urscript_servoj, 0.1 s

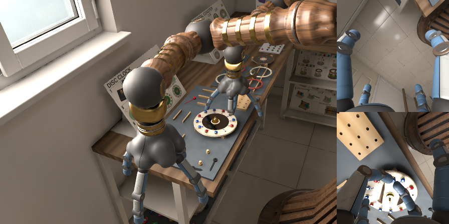R joints 42 66 -115 120 56 -83 -13, 475 -83 69, 0 -1 -100, -15 99 -1, 7, tips 0 -13 163, 118 0 176, 0 14 164, -118 0 176. L joints -18 74 88 124 -77 -101 -14, 446 550 291, 0 0 -100, 0 -100 0, 195, tips 0 110 179, 110 0 179, 0 -110 179, -110 0 179. Torso joints 434. Camera 141 940 867, 45 -67 -59, -87 -48 -11
servoj([0.7379, 1.1472, -2.0104, 2.0872, 0.9803, -1.4440, -0.2313]) # right
rq_move(246) # right
set_thumb([0.000, -0.013, 0.163]) # right
set_index([0.118, 0.000, 0.176]) # right
set_middle([0.000, 0.014, 0.164]) # right
set_ring([-0.118, 0.000, 0.176]) # right
servoj([-0.3217, 1.2865, 1.5349, 2.1651, -1.3493, -1.7561, -0.2469]) # left
rq_move(0) # left
set_thumb([0.000, 0.110, 0.179]) # left
set_index([0.110, 0.000, 0.179]) # left
set_middle([0.000, -0.110, 0.179]) # left
set_ring([-0.110, 0.000, 0.179]) # left
set_torso([0.434])

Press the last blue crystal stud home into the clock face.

servoj([0.5842, 1.1399, -1.9709, 2.0302, 0.9997, -1.4371, -0.3482]) # right
rq_move(255) # right
set_thumb([0.000, -0.006, 0.159]) # right
set_index([0.117, 0.000, 0.177]) # right
set_middle([0.000, 0.004, 0.157]) # right
set_ring([-0.116, 0.000, 0.177]) # right
servoj([-0.3205, 1.2869, 1.5351, 2.1647, -1.3496, -1.7569, -0.2476]) # left
